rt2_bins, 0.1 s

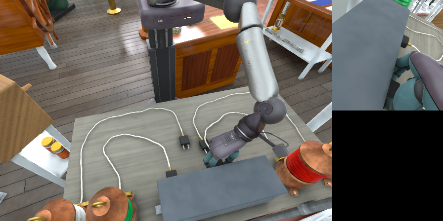R 722 49 918, 22 -2 -98, -2 -100 2, 30, tips 7 28 123, 21 73 126, 5 73 126, -11 43 56, -22 41 51. Base. Camera 884 -147 1477, -61 10 -78, 20 98 -4

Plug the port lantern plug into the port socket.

0 126 126 128 128 128 128 166 128 126 128 128 130 128 128 130 128 128 128 128 128 128 128 128 128 128
